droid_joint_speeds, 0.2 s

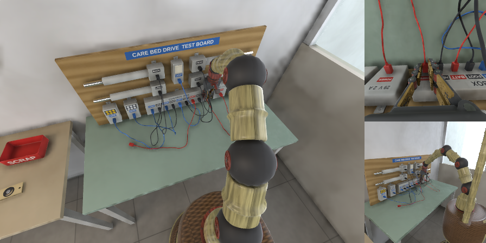R joints 21 33 22 70 6 44 -25, 735 -245 904, 20 0 -98, 0 100 0, 17. Torso joints 164. Base. Head -19 52. Camera 46 164 1652, 58 -20 -79, -32 -95 0

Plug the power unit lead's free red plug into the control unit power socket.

[-0.01, 0.00, 0.00, 0.00, -0.03, 0.01, 0.02, 0.73, 0.000, 0.000, 0.000, 0.00, 0.00, 0.00]
